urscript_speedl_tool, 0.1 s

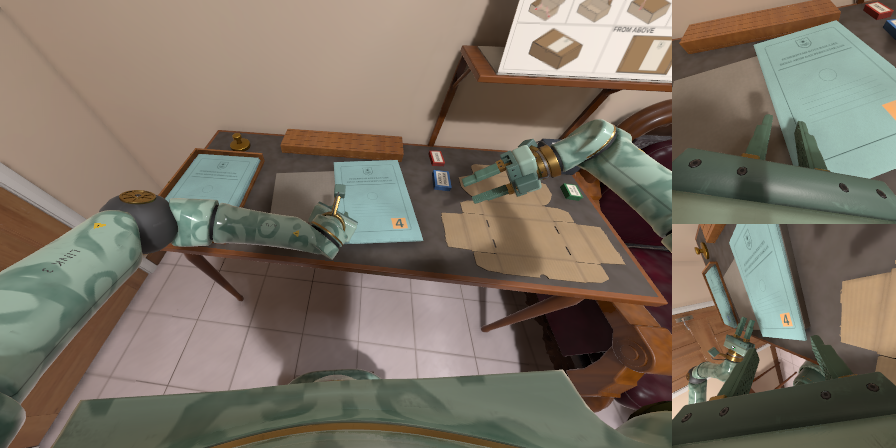R 341 403 391, -74 67 7, 67 74 -2, 70. L 7 503 401, 14 60 78, 88 28 -38, 31. Base. Head -3 54. Camera 572, 0 81 58, 100 0 0

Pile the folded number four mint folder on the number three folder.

speedl(in_tool([0.000, 0.000, 0.000, 0.00, 0.00, 0.00]), a=5) # right
rq_move(93) # right
speedl(in_tool([-0.023, 0.039, -0.084, 0.68, -0.07, 0.88]), a=5) # left
rq_move(172) # left
set_base([0.000, 0.000, 0.00])
set_head([0.00, 0.00])
